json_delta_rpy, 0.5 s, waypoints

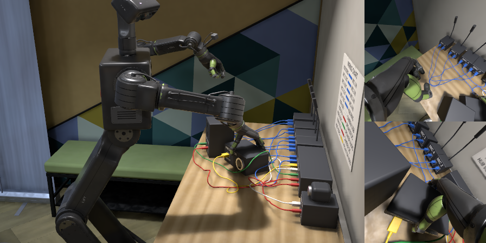R 489 85 60, -1 -1 -100, 95 32 -1, 96, tips 16 -21 118, 21 110 121, 4 103 125, -12 104 122, -28 106 101. L 419 389 294, 29 -47 -84, -60 -77 22, 16, tips 17 -25 106, 17 -70 108, 6 -44 74, -10 -40 66, -22 -39 60. Base. Camera 120 -1507 794, 6 94 -35, 100 -6 0

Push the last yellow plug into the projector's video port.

{"right": {"position": {"x": 22.5, "y": -2.0, "z": 2.4}, "rotation": {"roll": -0.2, "pitch": -0.2, "yaw": -12.9}, "thumb": {"thumb_x": -0.4, "thumb_y": 1.8, "thumb_z": 1.0}, "index": {"index_x": 0.0, "index_y": -0.5, "index_z": 0.4}, "middle": {"middle_x": -0.2, "middle_y": -2.0, "middle_z": 0.3}, "ring": {"ring_x": -0.3, "ring_y": -1.5, "ring_z": 0.4}, "little": {"little_x": 0.6, "little_y": -0.3, "little_z": -0.7}}, "left": {"position": {"x": 0.2, "y": 0.5, "z": -0.4}, "rotation": {"roll": 0.0, "pitch": 0.1, "yaw": 0.0}, "thumb": {"thumb_x": 0.1, "thumb_y": 0.7, "thumb_z": 0.7}, "index": {"index_x": 0.2, "index_y": -0.5, "index_z": -0.7}, "middle": {"middle_x": 0.0, "middle_y": 0.0, "middle_z": -0.3}, "ring": {"ring_x": 0.0, "ring_y": 0.1, "ring_z": 0.0}, "little": {"little_x": 0.7, "little_y": -0.2, "little_z": -0.5}}, "base": {"forward": 0.0, "left": 0.1, "turn_left": 0.0}}
